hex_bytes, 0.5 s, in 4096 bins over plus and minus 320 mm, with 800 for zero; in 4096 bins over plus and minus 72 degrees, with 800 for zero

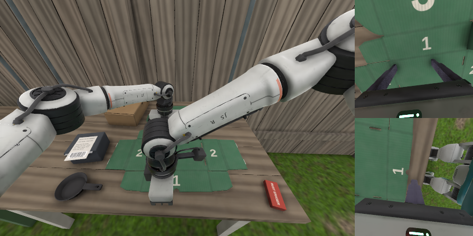R -32 427 142, 1 100 -3, -1 -3 -100, 0. L -52 455 388, 0 99 -13, 100 0 -1, 120. Base. Camera 471, 0 62 78, 100 0 0

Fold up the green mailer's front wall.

7F57FF7FB800800800FFF800800800800800800100800800800
